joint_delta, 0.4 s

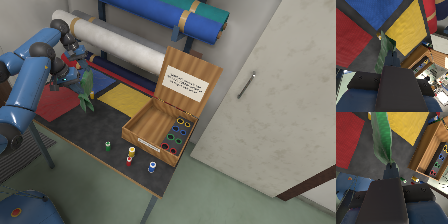R joints -43 32 87 -21 -101 -21, 560 122 216, 44 -7 -89, 73 -54 41, 2. L joints 13 36 81 19 -100 46, 682 284 215, 33 -25 -91, 73 -55 41, 2. Torso joints 715. Base. Camera 293 -526 753, 65 37 -67, 65 -73 22

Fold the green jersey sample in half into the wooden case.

R501501496501502500498 L499502494499503499498 B503501494
